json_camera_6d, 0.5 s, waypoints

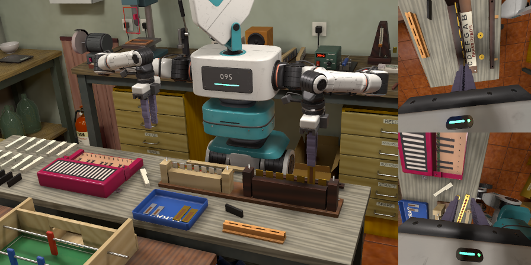R -182 -37 1874, 8 91 41, 43 -40 81, 37. L 350 90 1532, 7 91 41, 42 -40 82, 3. Base. Camera 906, -8 -91 -41
{"right": {"position": [-0.182, -0.037, 1.874], "rotation": [-0.900, -0.112, 0.420, 0.428, -0.399, 0.811], "gripper": 0.037}, "left": {"position": [0.350, 0.090, 1.532], "rotation": [-0.906, -0.109, 0.409, 0.417, -0.398, 0.817], "gripper": 0.003}, "base": [0.000, 0.000, 0.000]}

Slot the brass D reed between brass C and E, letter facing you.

{"right": {"position": [-0.179, -0.035, 1.873], "rotation": [-0.901, -0.115, 0.418, 0.429, -0.387, 0.816], "gripper": 0.037}, "left": {"position": [0.349, 0.096, 1.535], "rotation": [-0.909, -0.106, 0.402, 0.410, -0.397, 0.821], "gripper": 0.000}, "base": [0.000, 0.000, -0.001]}
